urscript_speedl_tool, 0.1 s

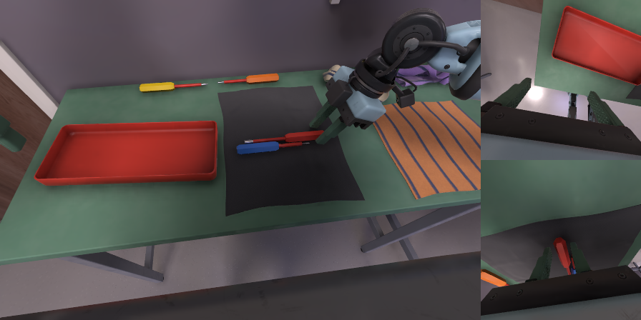R 173 353 314, -36 93 -2, 12 2 -99, 36. L -342 206 161, 0 100 0, 99 0 12, 110. Base. Head -7 56. Camera 380, 0 83 56, 100 0 0

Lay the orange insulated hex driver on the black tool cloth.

speedl(in_tool([-0.031, -0.010, -0.068, 0.32, 0.48, -0.04]), a=5) # right
rq_move(172) # right
speedl(in_tool([0.000, 0.000, 0.000, 0.00, 0.00, 0.00]), a=5) # left
rq_move(0) # left
set_base([0.000, 0.000, 0.00])
set_head([0.00, 0.00])
